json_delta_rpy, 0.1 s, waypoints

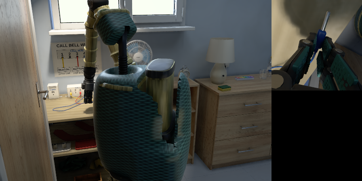R 456 -412 102, 14 0 -99, -62 78 -8, 13. Base. Camera -283 1026 707, 24 -92 -32, -97 -25 -1

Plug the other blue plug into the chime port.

{"arm": {"position": {"x": 45.0, "y": -16.6, "z": 4.7}, "rotation": {"roll": -2.2, "pitch": -4.6, "yaw": 13.1}, "grip": 0.00}}
